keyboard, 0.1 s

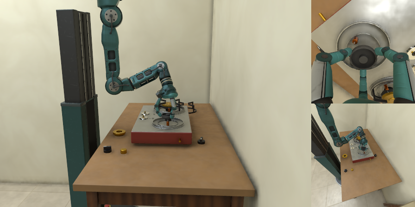R 61 398 1347, 0 100 0, -44 0 90, 62, tips 0 -39 152, 34 20 152, -34 20 152. Base. Camera 527, 0 24 97, 100 1 0

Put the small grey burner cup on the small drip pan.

> f3 x15
